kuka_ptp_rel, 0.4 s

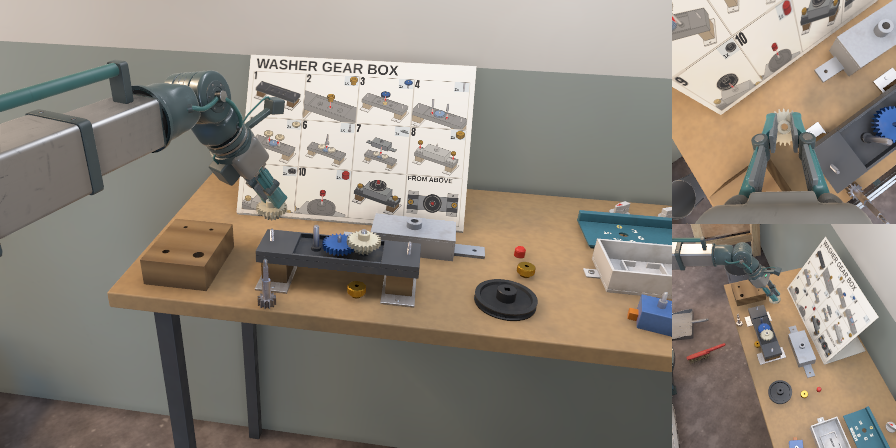R joints 17 91 110 93 -11 -58 -160, 792 -262 93, 47 -31 -83, -55 -83 0, 17. Torso joints 582. Camera -53 -495 507, 87 13 -47, 16 -99 2

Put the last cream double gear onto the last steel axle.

PTP_REL {A1 5.72, A2 3.38, A3 -13.0, A4 -12.7, A5 1.03, A6 -2.88, A7 -2.46}
GRIP(0.0)
